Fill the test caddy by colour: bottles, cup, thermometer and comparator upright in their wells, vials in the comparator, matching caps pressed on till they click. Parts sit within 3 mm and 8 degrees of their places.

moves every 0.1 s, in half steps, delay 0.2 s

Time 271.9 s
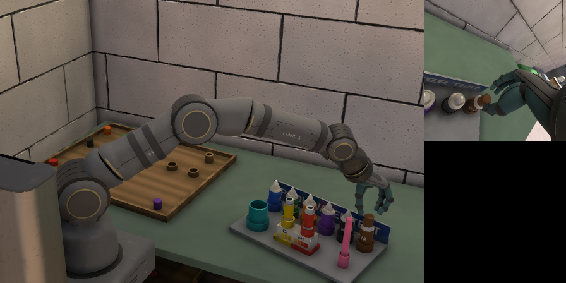C526 R591680532500600500597500526030t513518605i520561606m505561605e490618513

Rt500506500i500494500m500495500
Rt500505500i500494500m500495500
Rt500505500i500494500m500495500
Rt500506500i500494500m500494500
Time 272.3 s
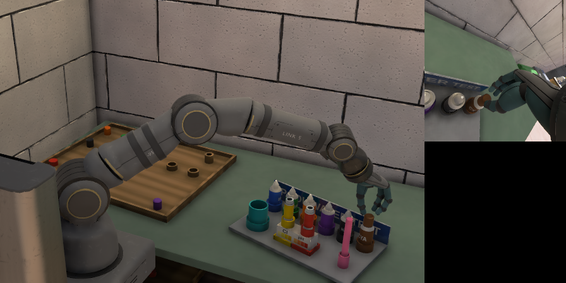C526 R591680532500600500597500526016t513526605i520553606m505555606e490618513

Rt500506500i500494500m500494500
Rt500506500i500493500m500494500
Rt500506499i500494499m500494499
Rt500505499m500494499
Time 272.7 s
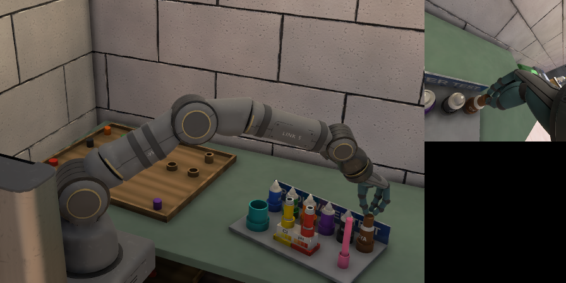C526 R591680532500600500597500526002t513532605i520546606m505548606e490618513

R500504500i499497499m500498499
R500508500t500507498i499496499m500498499
R500510500t501511496i498494498m500497498
R499510502t500504499i499497499m500499500
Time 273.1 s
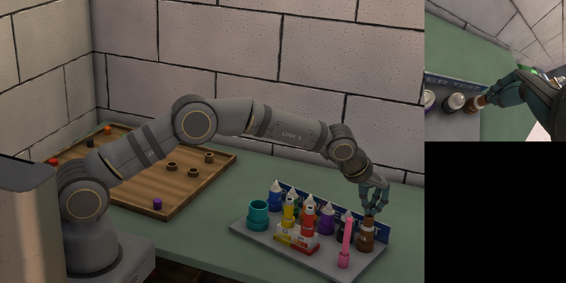C526 R591681532500600500597500526000t513535604i520543606m505544605e490618513

hold
Rt501506498i499496499m500498499
Rt502510496i498494498m500496498
R502506501
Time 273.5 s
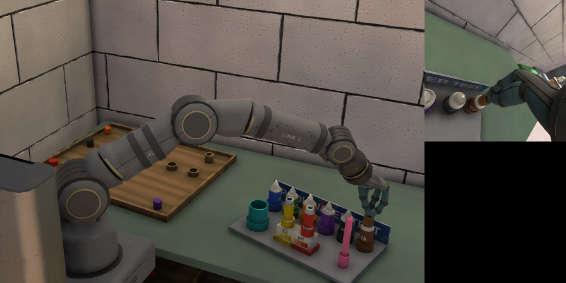C526 R591682532500600500597499526000t512537604i520542605m505544605e490618513

hold
Rm499496498
hold
R500508500
R500514500
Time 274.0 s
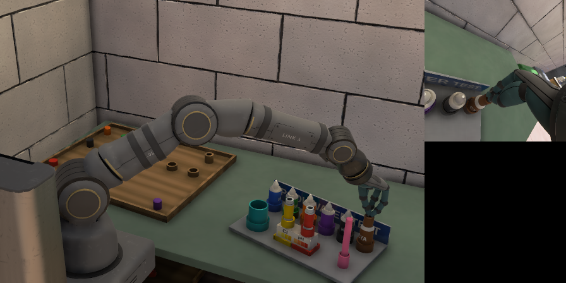C526 R591682532500600500597500526000t512538604i520541605m505543604e491618513

R500520500
R502526501
R502530501
R502534501
hold
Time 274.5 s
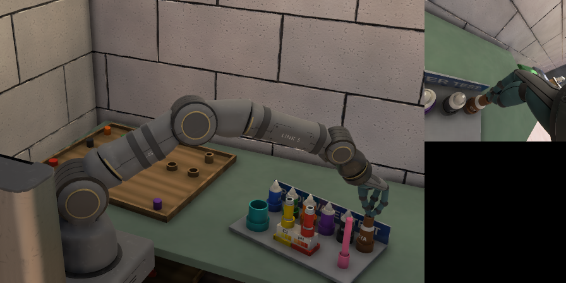C526 R591682532501600501597498526000t512538604i520541605m505543604e491618513

R500534500
R501530498
R501520498
R501514498
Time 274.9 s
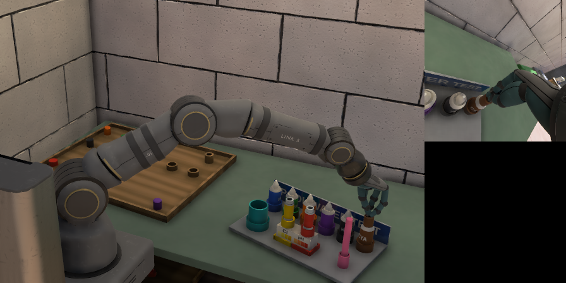C526 R591682533502600501597498526000t512538604i519541605m505543604e491618513

R501508498
R500506500
hold
hold
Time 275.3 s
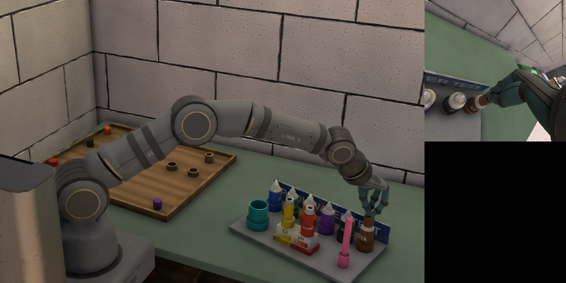C526 R591682532501600501597499526000t512538604i519541605m505543604e491618513

hold
R502512501
R502520501
R500528500
R499534502
R500538500
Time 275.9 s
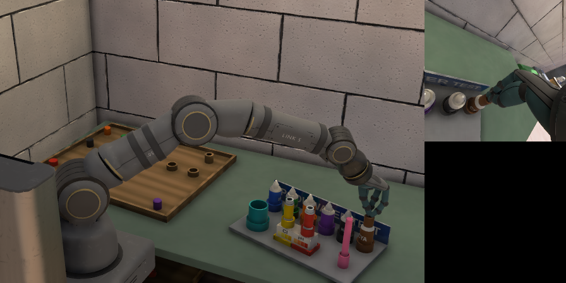C526 R591682532501600501597499526000t512538604i519541605m505543604e491618513

R502540501
hold
hold
R500528500
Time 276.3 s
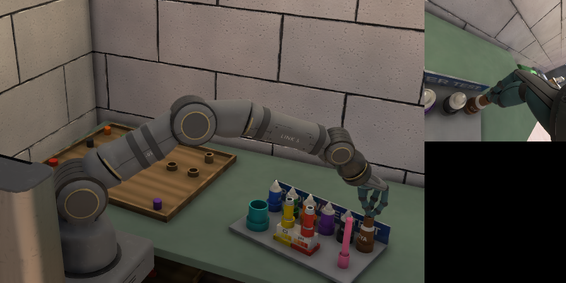C526 R591682532502600501597498526000t512538603i520541605m505543604e491619513

R500518500
R500510500
R500504500
hold
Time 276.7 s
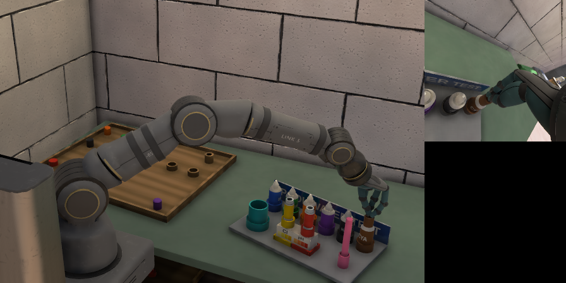C526 R591682532501600501597499526000t512538603i519541605m505543604e491618513

hold
hold
R499484502
R492468504499498502500i499496498
R473456511500488500500t501502499i500502500m500502500
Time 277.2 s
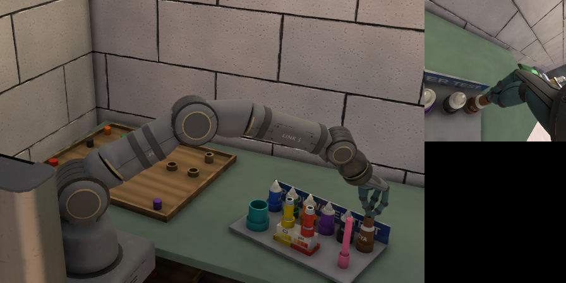C526 R591682532500600500597500526000t512538604i519541605m505543604e491618513

R447458519500478500500t501488501i502513501m501512501
R419470527500466500500t501480501i501519501m501519501
R401480533500460500500t501479501i502519500
R389488536500454500500i499513499m500511500
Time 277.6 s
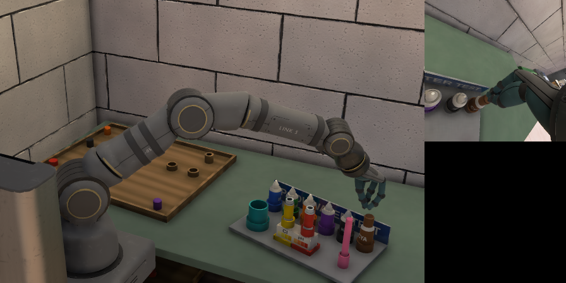C526 R586676534500600500594500533002t512533604i520546606m505549605e485610511

R385490538500452500500i499507499
R383492540499452502500
R383492540499452502500
R383496540499452502500
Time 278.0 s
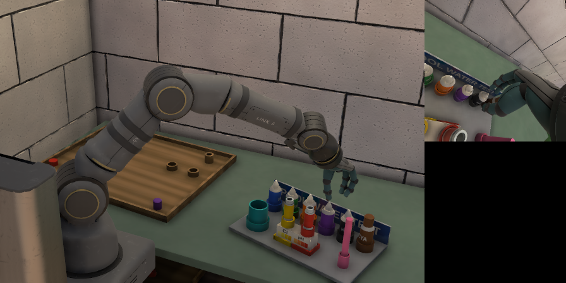C526 R568673540501600500583499556034t513516605i520562605m505563605e475598505

R385498538500452503500
R385506538500450503500
R385512538500450503500
R385518541502452501500
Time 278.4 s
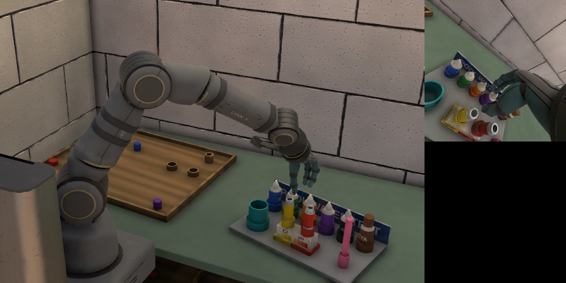C526 R548673546501600500564500577036t513515605i520563605m505563605e465592502

R385522541502452501500
R385524538500452500500
R385524538499452502500
R385524538499452502500
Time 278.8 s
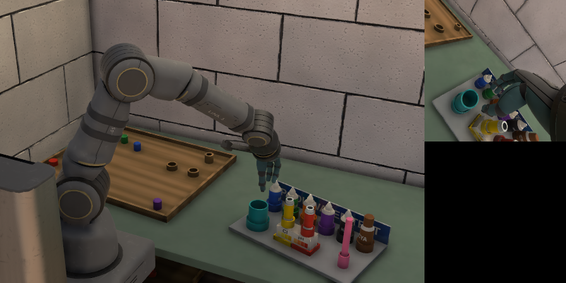C526 R529676553500600500540500592036t513515605i520563605m505563605e458589501

R385524538500452503500
R386524539502452501500
R386524539502452501500
R386524539500452500500
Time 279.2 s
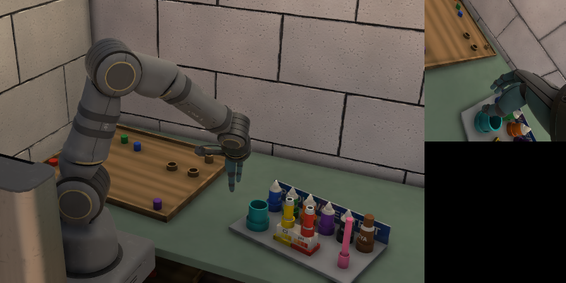C526 R509680559500600500513500599036t513515605i520563605m505563605e453587502

R386524536499452502500
R386526536499452502500
R385530538499452502500
R390542537500454500500
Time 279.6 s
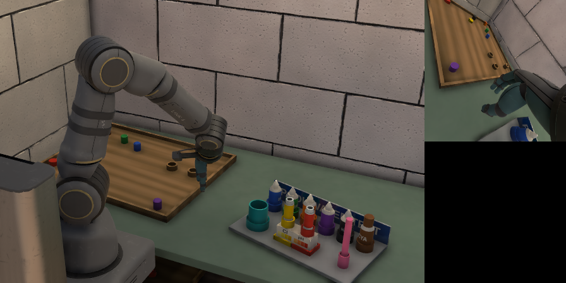C526 R490684566500600500485500599036t513515605i520563605m505563605e449587503

R398552534500458500500
R419552527502466501500
R440544521500474503500
R464528512
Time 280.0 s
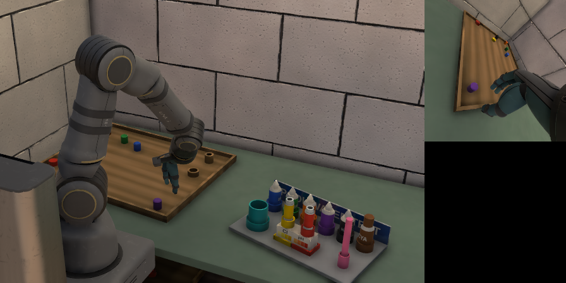C526 R471691572501600500460500592036t513515605i520563605m505563605e453588506

hold
R496504502500498500500
hold
hold
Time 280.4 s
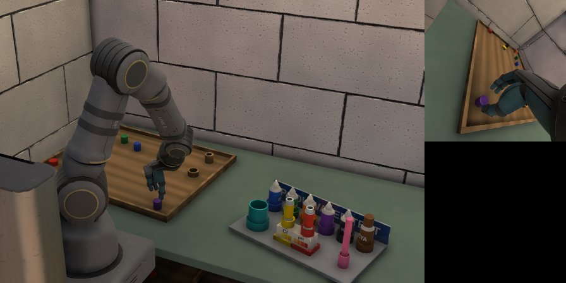C526 R465696574500600500452500588036t513515605i520563605m505563605e457589508

hold
hold
R503500500
hold
R503500500
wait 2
R502516501
R500532500t500504500i500498500m500497500
R500542500t500505499i500499500m500499500
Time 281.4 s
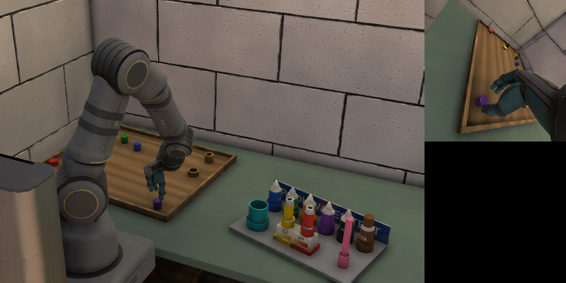C526 R465696574500600500452500588036t513515605i520563605m505563605e457589508

R501540498t500509498i500497499m500497499
R501526498t500501500i501500500m500499500
R500514500t500503500i500498500m500498500
R502504501t500497501i500500501
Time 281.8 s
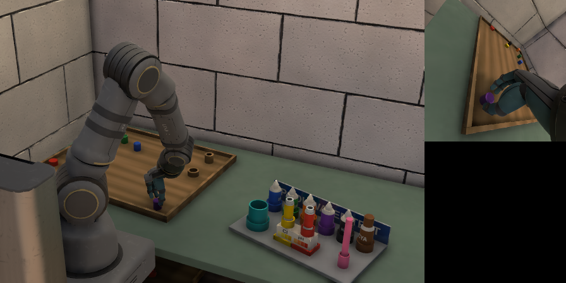C526 R465703573500600500452500588027t513521604i520561605m505561605e464593509

Rt500501500i500499500
Rt500506499i500497499m500497499
Rt500504500i500495500m500496500
Rm500496500
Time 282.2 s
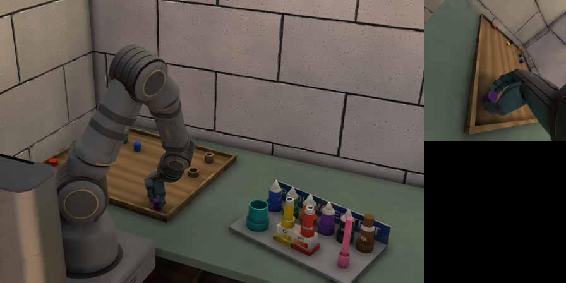C526 R466703574500600500452500588025t513521604i520560605m505559605e465593509

Rt500502501i500497501m500496501
Ri500495500m500496500
Rt500501500i500494500m500495500
Ri500499500m500499500
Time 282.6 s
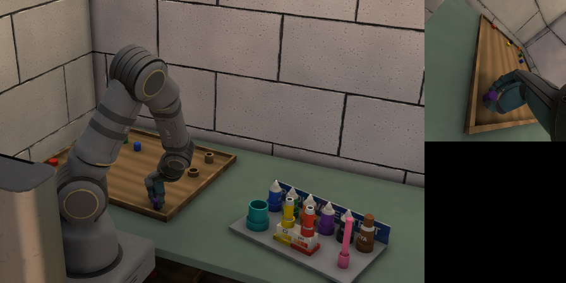C526 R466703574500600500452500588018t513524605i520556606m505555605e465593509

Rt500506498i499498499m500499499
Rt501512497i499498499m500498499
R500498500t501513496i499495498m500496498
R500486500t501511497m500495498
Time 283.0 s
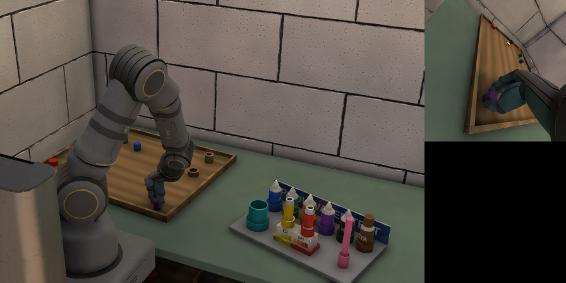C526 R466703574500600500452500588017t513525604i520555606m505554605e465593509

R500472500i499494498
R502462501
R500460500
R502472501
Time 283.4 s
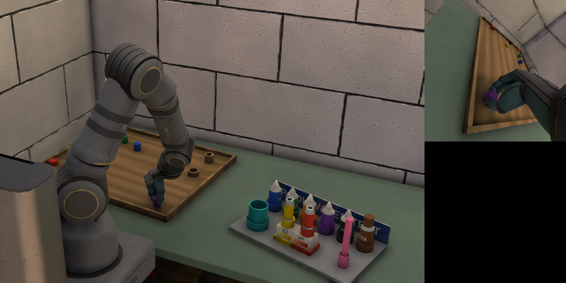C526 R465700574500600500452500588016t513526604i520555605m505554605e461591509

hold
hold
hold
hold
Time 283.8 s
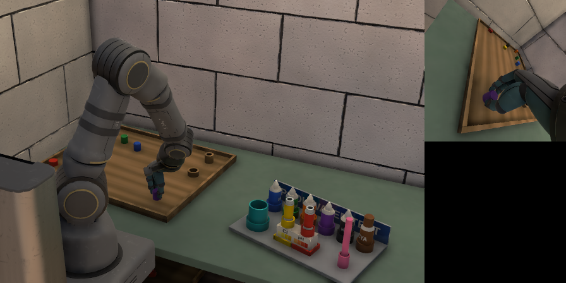C526 R466696574500600500452500588016t513526604i520554605m505554605e457589508

R519490495500504500500
R542480490500510500500
R573466482500518500500
R597458478500524500500
R617456473500528500500
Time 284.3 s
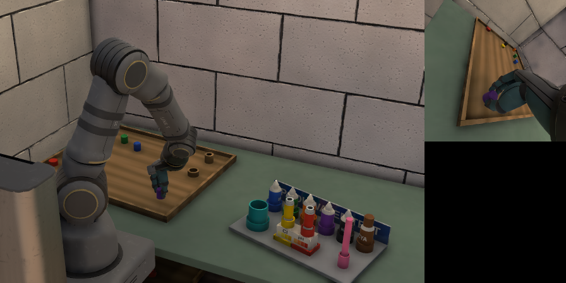C526 R471694572500600500456500590016t513526604i520554605m505554605e456589507

R626458471500530500500
R630462469500532500500
R633464469500532500500
R633466469498532499500
